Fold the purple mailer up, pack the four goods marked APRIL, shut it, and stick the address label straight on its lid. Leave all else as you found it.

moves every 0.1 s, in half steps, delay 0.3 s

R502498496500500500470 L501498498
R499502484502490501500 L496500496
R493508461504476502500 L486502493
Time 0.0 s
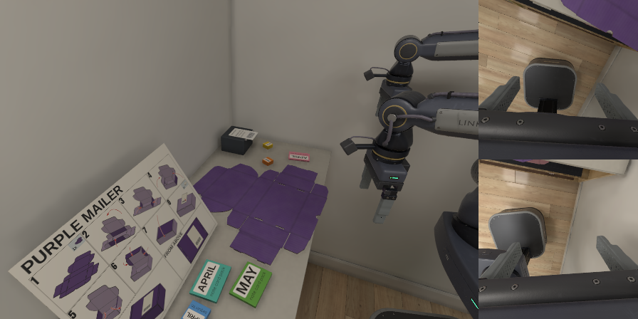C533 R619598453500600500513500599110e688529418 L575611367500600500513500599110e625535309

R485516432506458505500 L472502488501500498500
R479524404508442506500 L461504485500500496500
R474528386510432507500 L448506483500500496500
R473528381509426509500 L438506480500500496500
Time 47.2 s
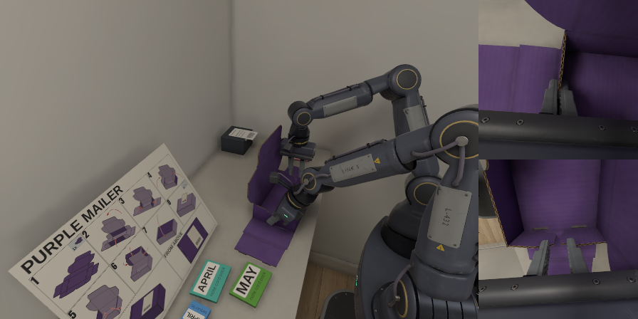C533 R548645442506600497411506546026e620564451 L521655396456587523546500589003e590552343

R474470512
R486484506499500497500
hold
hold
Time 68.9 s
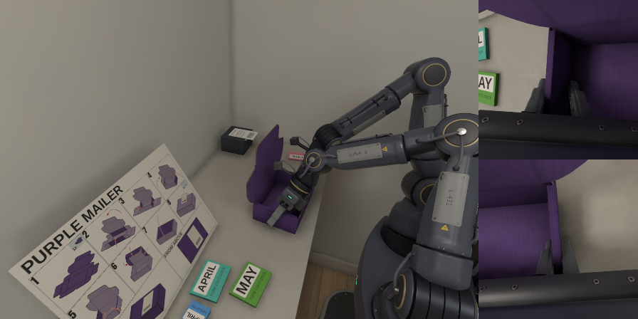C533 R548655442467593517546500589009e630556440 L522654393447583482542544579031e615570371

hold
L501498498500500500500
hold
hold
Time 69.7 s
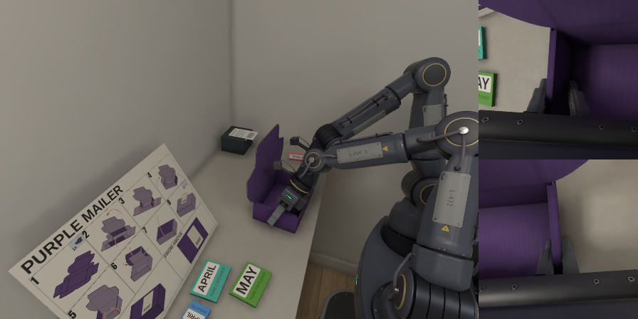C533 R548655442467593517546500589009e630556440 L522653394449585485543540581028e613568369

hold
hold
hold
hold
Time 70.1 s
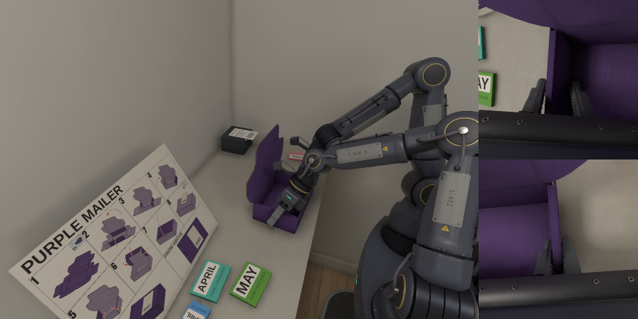C533 R548655442466593517546500589020e631556440 L522654394449585485543541581041e613568369

hold
R501484498 L500486500506500496500
R499468497501500498500 L502472501515500492500
R500456496 L504464500523498485500
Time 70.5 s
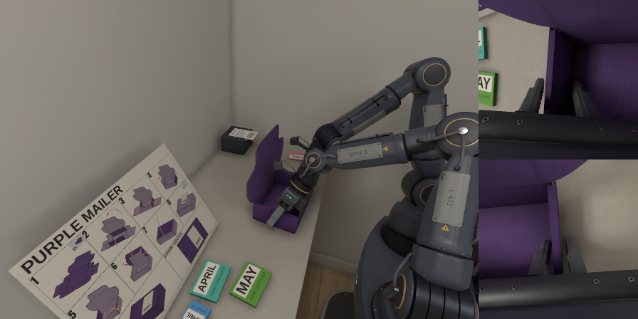C533 R548655442467593517546500589022e631556440 L522654394448584484542542580041e614569370

R502452496499500497500 L506460501530498481500
R504450497500500496500 L506456501536498478500
R502450496500500496500 L509456505537498476500
R496466489499500497500 L512468513525500481500
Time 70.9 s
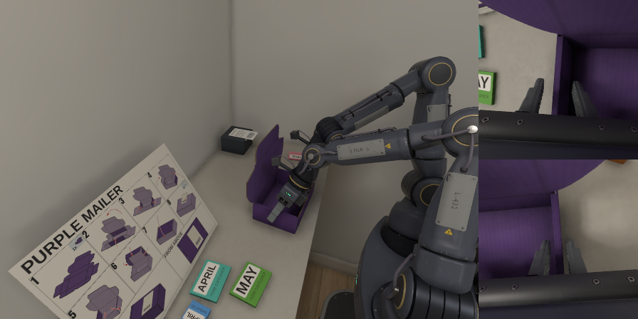C533 R547648441467593517546500589022e633555439 L523648394455589494545528585041e610563363

R493484483 L513482522513500491500
R493502483 L514498525
R496512487 L515508523503500499500
R497518492 L511516514
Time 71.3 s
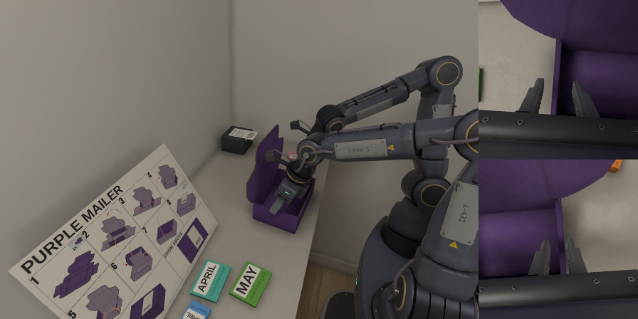C533 R547640440470594517545499589022e637554439 L525640396469594514546502589041e601553346

R500516496 L503520504500500500500
R501520498 L501522498
R501526498 L499526497
L499526497
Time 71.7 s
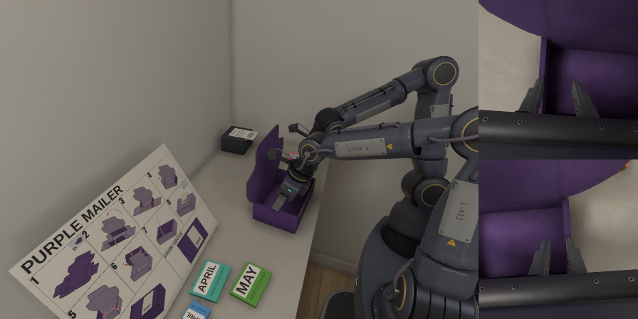C533 R546642438470594517546499589022e634555438 L527642401469594516546500589041e601554348

hold
L499526497
R502524501
R502522501495502497540 L499522497503500495540
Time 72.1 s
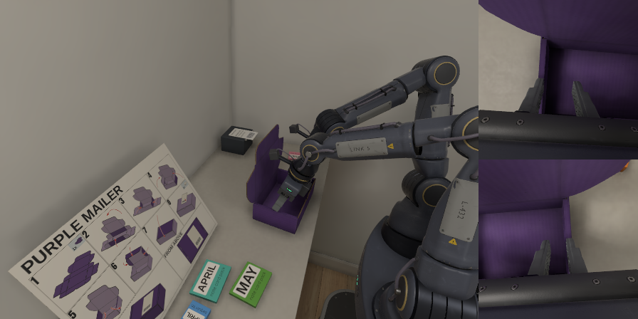C533 R546642438469593518545498589023e634554438 L527642401468593515546502589041e602554349

R502508501495500497540 L497508496503500495540
R504490504497500496540 L496490491503504495540
R514478521498498499540 L482480478504516497540e476484463
R524472541499496502540 L468474457503530499534
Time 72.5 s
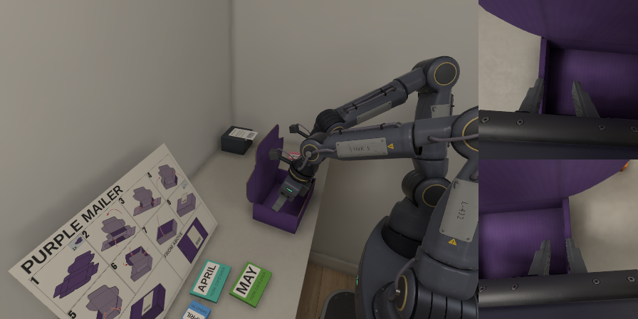C533 R546642438469593518546498589022e634555438 L527642401468594515546502589041e602554349

R539478569497492501540 L450480435501550498500
R547488589498490499533 L435488420500566500500
R551500604500488500500 L423498409500574500500
R548512605502488501500 L422508411500574500500e414508443
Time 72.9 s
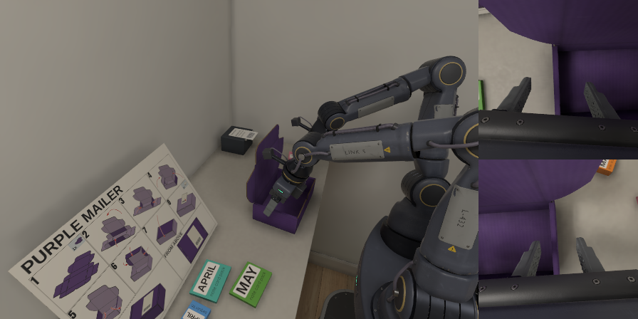C533 R550638444469594516543499590059e639554438 L522638395473594520560500580081e597552342

R548520609500488500500 L420518410500572500500e420516476
R543524609501488498500 L421522408500570500500e420522498
R538522602503488499500 L419522403499568502500e416528507
R531518585502490501500 L419520403501562503500e412534510
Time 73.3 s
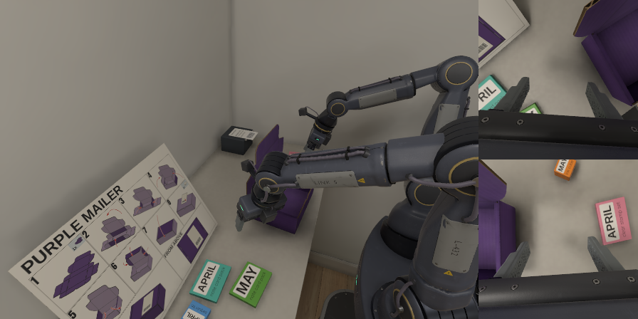C533 R560639467468594513536500593084e648554438 L505639376488594531593500537083e577550324

R525510562500494500500 L428516412502552501500
R517506542501496498500 L439510422500542500500
R508502520 L456506440499530502500
R504500506 L470504458499520502500
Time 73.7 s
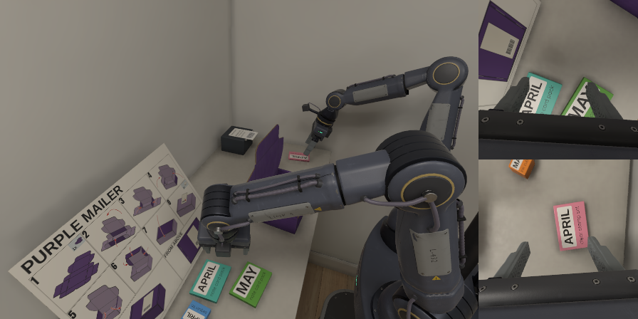C533 R568643488467594510528500596084e647556441 L487643356504594534599500490083e559556324

L486502479
L496500494
L501498498500500500500
hold
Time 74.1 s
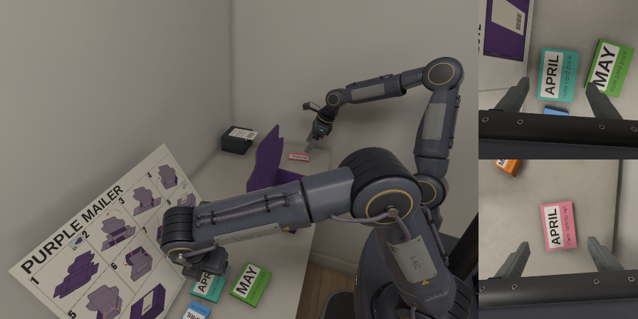C533 R569644492468594510527499596084e645556443 L478644345510594532595500470083e547563324

hold
R489518504499496502500 L504520506500502500500
R476540508499492502500 L507542513500504500500
R470548510500492500500 L507550517
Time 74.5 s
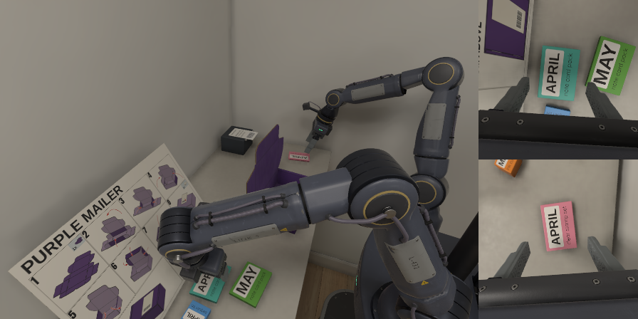C533 R569644492468594510527499596084e645556443 L478644345511594533595500470083e546563324

R474544507 L509544518499502502500
R478538504 L509536518e494506517
R483530503 L508526515e494506517
R490516502 L505514507
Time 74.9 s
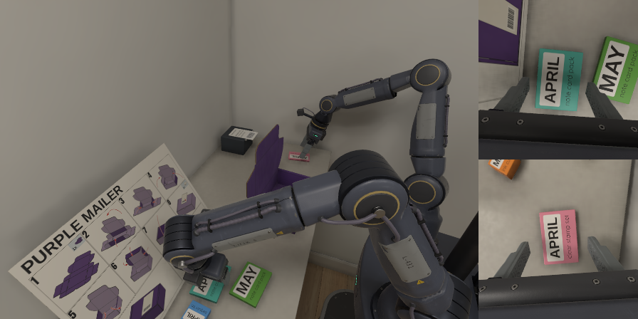C533 R564652493467594508522499597084e640559448 L479653348511594532595500468083e544565325

hold
hold
hold
L500500500500500500496
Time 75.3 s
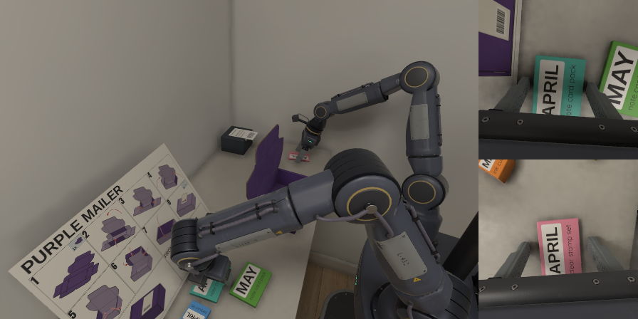C533 R560658494467594508523499597084e635561452 L480658350511594532594500467083e543566328

hold
hold
L503498499
L503498499500500500496
hold
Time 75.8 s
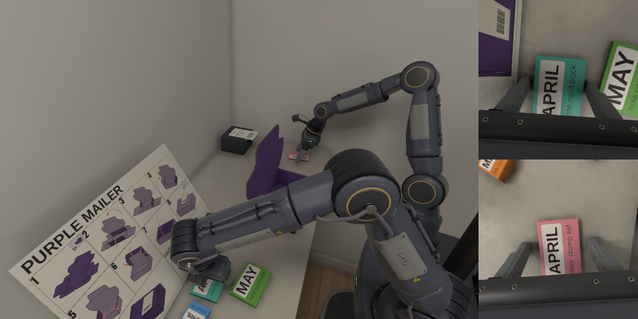C533 R561657494467594508523499597084e635561452 L480658350511594532594500467079e543566328

L501498498500500500496
hold
L501500498500500500496
hold
